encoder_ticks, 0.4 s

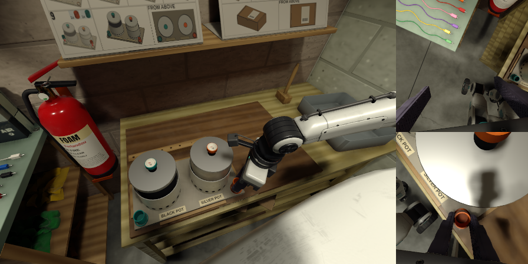R joints 94 77 -122 139 63 -63 30, 305 -261 823, 14 11 -98, 62 -78 0, 30. L joints 145 68 -111 106 -62 114 -115, 350 360 1158, 0 0 -100, 42 -91 0, 128. Torso joints 360. Base. Head -26 47. Camera 141 -35 1329, 61 -30 -73, -44 -90 0
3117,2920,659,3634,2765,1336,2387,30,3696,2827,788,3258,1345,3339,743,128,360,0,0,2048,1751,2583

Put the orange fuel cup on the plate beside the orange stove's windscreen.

3094,2910,651,3621,2739,1355,2396,25,3695,2827,788,3258,1345,3339,743,128,360,0,0,2048,1752,2582
